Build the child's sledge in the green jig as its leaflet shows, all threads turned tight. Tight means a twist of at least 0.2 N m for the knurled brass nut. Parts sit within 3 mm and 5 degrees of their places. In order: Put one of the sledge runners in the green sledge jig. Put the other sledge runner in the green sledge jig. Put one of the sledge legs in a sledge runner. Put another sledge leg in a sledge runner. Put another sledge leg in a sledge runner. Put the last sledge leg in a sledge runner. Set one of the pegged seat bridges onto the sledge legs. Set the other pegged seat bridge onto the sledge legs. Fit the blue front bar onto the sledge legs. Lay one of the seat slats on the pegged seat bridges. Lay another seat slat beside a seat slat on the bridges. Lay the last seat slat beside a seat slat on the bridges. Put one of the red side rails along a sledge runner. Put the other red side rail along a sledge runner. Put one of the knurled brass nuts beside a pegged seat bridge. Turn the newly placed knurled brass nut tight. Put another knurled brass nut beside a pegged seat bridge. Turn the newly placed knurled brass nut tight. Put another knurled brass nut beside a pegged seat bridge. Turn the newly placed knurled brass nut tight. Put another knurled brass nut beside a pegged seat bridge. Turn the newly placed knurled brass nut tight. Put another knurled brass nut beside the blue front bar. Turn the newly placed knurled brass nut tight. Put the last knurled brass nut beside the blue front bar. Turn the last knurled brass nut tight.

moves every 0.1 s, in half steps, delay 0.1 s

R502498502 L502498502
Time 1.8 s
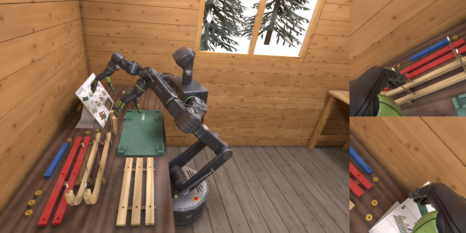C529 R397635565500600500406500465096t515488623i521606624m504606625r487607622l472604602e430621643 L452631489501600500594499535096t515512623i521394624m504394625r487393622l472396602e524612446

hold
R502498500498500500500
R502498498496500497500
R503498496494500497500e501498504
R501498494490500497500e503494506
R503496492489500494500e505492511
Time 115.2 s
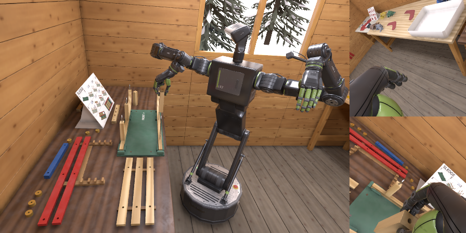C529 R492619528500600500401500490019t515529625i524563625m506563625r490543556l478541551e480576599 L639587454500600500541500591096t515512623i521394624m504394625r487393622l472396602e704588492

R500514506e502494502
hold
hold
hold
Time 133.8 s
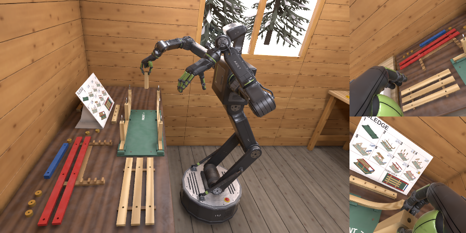C529 R460621624499600501401499514019t515530625i524565625m506564626r490542556l478542551e531574684 L527587475500600500596500528096t515512623i521394624m504394625r487393622l472396602e598588449

R569490408500482498500e486478469
R569492410500480498500e483478463
R569492410500480500500
R562494419498482500500
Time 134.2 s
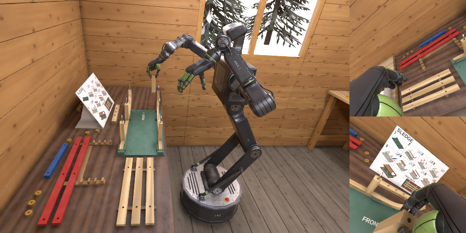C529 R475620605500600501400500500019t515530625i524565625m506564626r490542556l478542551e528570679 L527587475500600500596500528096t515512623i521394624m504394625r487393622l472396602e598588449

R555498429498486500500
R539506455500490498500
R522512476500494498500
R509508493
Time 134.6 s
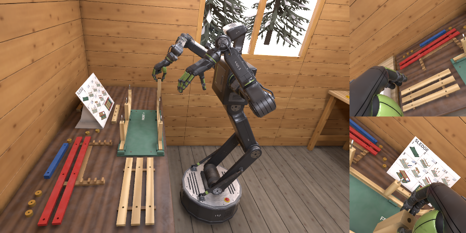C529 R485621592500600501400500490019t515530625i524565625m506564626r490542556l478542551e525568671 L527587474500600500596500528096t515512623i521394624m504394625r487393622l472396602e598588449

R504502500
Rt502514496i498493498m500492497r500501500
hold
hold
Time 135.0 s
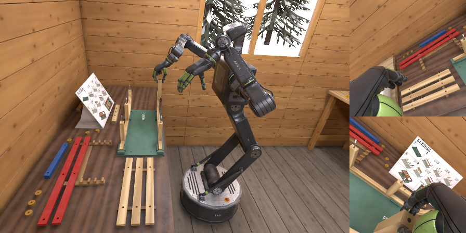C529 R485622591500600500401500490019t515530625i524565625m506564626r490543556l478542551e524568670 L527587475500600500596500528096t515512623i521394624m504394625r487393622l472396602e598588449

hold
R502498504
R500498506
hold
R502498504
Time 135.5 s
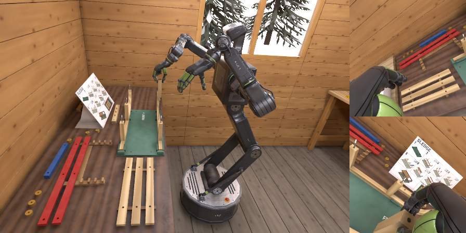C529 R485622591500600500401500490019t515530625i523565625m506564626r490543556l478542551e524568670 L527587475500600500596500528096t515512623i521394624m504394625r487393622l472396602e598588449

hold
hold
R504504504500496502500
R506508504500494504500
R508510503500494504500
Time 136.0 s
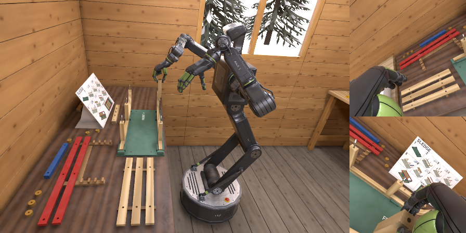C529 R485622591500600500401500489019t515530625i523565625m506564626r490543556l478542551e524569671 L527587475500600500596500528096t515512623i521394624m504394625r487393622l472396602e598588449

R506508504500494502500e502500504
R504506504
hold
R502502502t500513496
